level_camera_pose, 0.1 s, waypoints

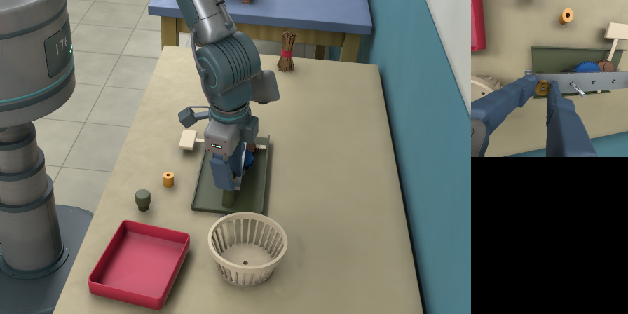R 30 689 872, 7 98 18, 34 -20 92, 23. Camera 771, 3 60 80, 100 -5 0
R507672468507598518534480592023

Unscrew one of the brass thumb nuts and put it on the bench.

R506673468497598519483481597000
